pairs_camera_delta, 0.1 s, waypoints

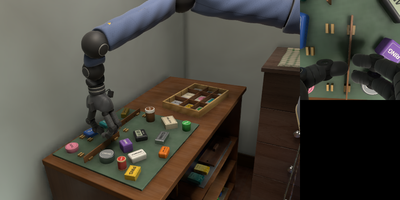R -177 134 1046, 8 91 40, 85 15 -51, 5, tips 0 -14 159, 15 12 160, -15 13 160. Camera 597, -7 -91 -40

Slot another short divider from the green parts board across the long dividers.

position x=-3 y=+5 z=+1 rotation rx=+0.0 ry=+0.4 rz=+0.6 grip=+1 thumb thumb_x=+0 thumb_y=+0 thumb_z=+1 index index_x=+0 index_y=+0 index_z=+0 middle middle_x=+0 middle_y=+0 middle_z=+0
